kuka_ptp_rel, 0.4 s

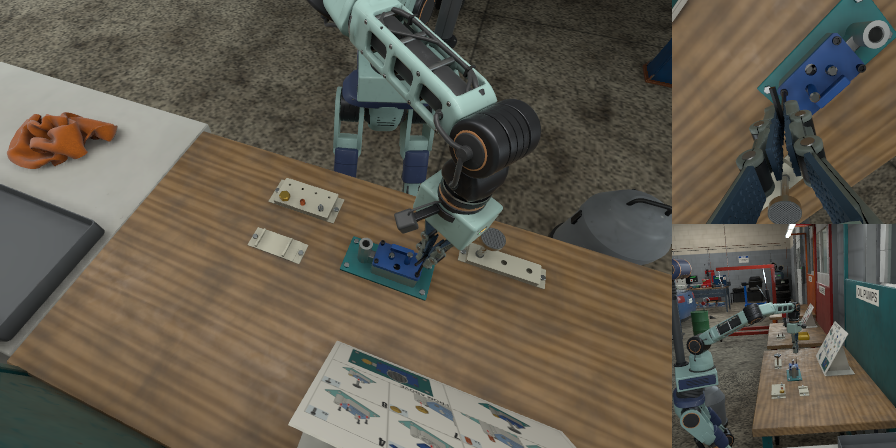R joints 34 62 74 73 -59 85 -97, 624 19 151, 0 0 -100, -76 -65 0, 4. Torso joints 369. Base. Camera 888 -139 681, -52 -1 -85, -4 100 1

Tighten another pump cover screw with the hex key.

PTP_REL {A1 -1.20, A2 -3.27, A3 -5.54, A4 -0.20, A5 5.49, A6 -3.07, A7 43.28}
GRIP(0.0)
